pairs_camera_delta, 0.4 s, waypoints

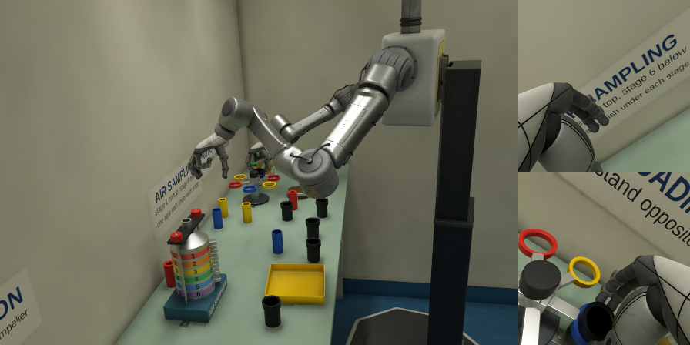R 1 -14 1996, 8 94 32, -95 -3 30, 46, tips 14 20 134, 26 83 136, 7 82 136, -12 46 60. L -153 4 1421, 8 94 34, 98 0 -22, 72, tips 11 -7 134, 26 -95 135, 7 -95 135, -11 -43 71. Base. Camera 1589, -8 -94 -33

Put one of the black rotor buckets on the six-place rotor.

R: position x=+1 y=-44 z=-30 rotation rx=+0.0 ry=-1.0 rz=-0.3 grip=+17 thumb thumb_x=-2 thumb_y=-10 thumb_z=+0 index index_x=-1 index_y=+10 index_z=+0 middle middle_x=+0 middle_y=+10 middle_z=+0 ring ring_x=+1 ring_y=-2 ring_z=+6 | L: position x=+0 y=+0 z=+0 grip=+1 thumb thumb_x=+0 thumb_y=+0 thumb_z=+0 index index_x=+0 index_y=+0 index_z=+0 middle middle_x=+0 middle_y=+0 middle_z=+0 ring ring_x=+0 ring_y=-1 ring_z=+0 | base forward=+0 left=+0 turn_left=+0.0
